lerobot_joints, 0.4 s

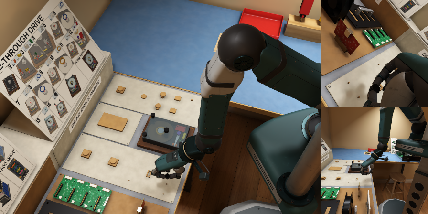R joints -69 50 131 -38 0, 197 409 48, 0 0 -100, 35 94 0, 2, tips 18 34 106, 18 59 108, 7 43 67. Torso joints 740. Base. Camera -340 606 1145, 59 -19 -79, -31 -95 0
{"j1.pos": -69.5, "j2.pos": 49.7, "j3.pos": 131.0, "j4.pos": -37.9, "j5.pos": 0.1, "grip.pos": 3, "thumb_x.pos": 17.6, "thumb_y.pos": 33.6, "thumb_z.pos": 105.8, "index_x.pos": 18.3, "index_y.pos": 58.7, "index_z.pos": 107.8, "middle_x.pos": 6.6, "middle_y.pos": 43.4, "middle_z.pos": 66.5, "t1.pos": 740.5, "forward.pos": 0.0, "left.pos": 0.0, "turn_left.pos": 0.0}

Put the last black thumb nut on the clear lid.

{"j1.pos": -55.1, "j2.pos": 43.8, "j3.pos": 137.2, "j4.pos": -37.9, "j5.pos": -0.1, "grip.pos": 0, "thumb_x.pos": 18.0, "thumb_y.pos": 39.7, "thumb_z.pos": 102.9, "index_x.pos": 19.2, "index_y.pos": 52.5, "index_z.pos": 104.5, "middle_x.pos": 6.6, "middle_y.pos": 43.9, "middle_z.pos": 63.3, "t1.pos": 740.4, "forward.pos": 0.0, "left.pos": 0.0, "turn_left.pos": 0.0}
